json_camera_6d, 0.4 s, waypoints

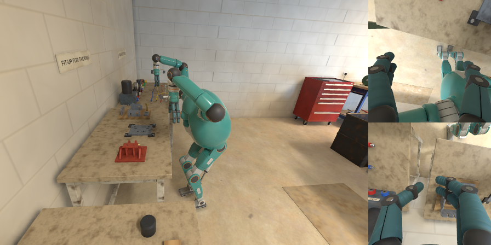R -262 -361 1625, -5 90 43, 31 42 -85, 22, tips 0 -20 145, 12 19 147, -12 19 147. L -65 -41 1001, -5 90 43, -31 -42 85, 126, tips 0 75 145, 12 -74 147, -12 -74 147. Base. Camera 619, 5 -90 -43
{"right": {"position": [-0.262, -0.361, 1.625], "rotation": [0.950, -0.086, 0.300, 0.308, 0.422, -0.853], "gripper": 0.022, "thumb": [0.000, -0.020, 0.145], "index": [0.012, 0.019, 0.147], "middle": [-0.012, 0.019, 0.147]}, "left": {"position": [-0.065, -0.041, 1.001], "rotation": [-0.950, 0.088, -0.301, -0.309, -0.423, 0.852], "gripper": 0.126, "thumb": [0.000, 0.075, 0.145], "index": [0.012, -0.074, 0.147], "middle": [-0.012, -0.074, 0.147]}, "base": [0.000, 0.000, 0.000]}

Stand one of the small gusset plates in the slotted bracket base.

{"right": {"position": [-0.323, -0.329, 1.634], "rotation": [0.978, -0.067, 0.199, 0.207, 0.149, -0.967], "gripper": 0.022, "thumb": [0.000, -0.021, 0.146], "index": [0.012, 0.019, 0.147], "middle": [-0.012, 0.019, 0.147]}, "left": {"position": [-0.065, -0.041, 1.001], "rotation": [-0.950, 0.088, -0.301, -0.309, -0.423, 0.852], "gripper": 0.126, "thumb": [0.000, 0.075, 0.145], "index": [0.012, -0.074, 0.147], "middle": [-0.012, -0.074, 0.147]}, "base": [0.000, 0.000, 0.000]}
